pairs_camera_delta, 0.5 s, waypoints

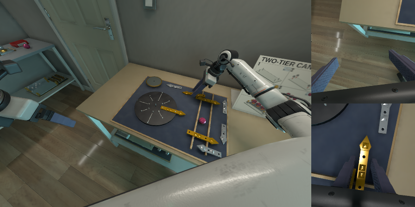R 251 -73 675, -29 53 80, 34 -72 60, 40. L -380 63 381, -12 38 91, 98 17 6, 128. Base. Head -16 50. Camera 509, 0 -64 -77

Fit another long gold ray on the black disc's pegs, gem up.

R: position x=+0 y=+3 z=+4 grip=-31 | L: position x=+0 y=+0 z=+0 | base forward=+0 left=+0 turn_left=+0.0
